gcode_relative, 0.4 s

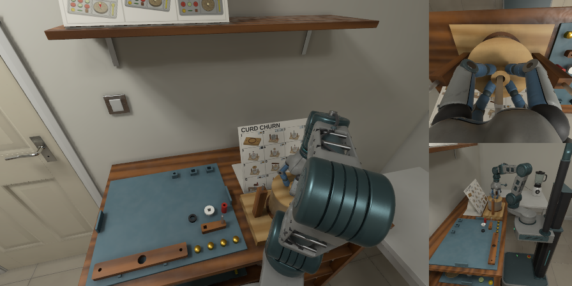R 381 -231 177, 5 -3 -100, 73 68 2, 34, tips 0 -26 157, 26 0 157, 0 27 157, -27 0 156. Base. Head -13 38. Camera 24 143 708, 77 -18 -62, -23 -97 0

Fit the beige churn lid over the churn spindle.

G91 G1 X2.9 Y-1.7 Z-5.2 A1.6 B2.4 C-0.1 S19.1
M100 (middle) 0.0 -0.1 0.9
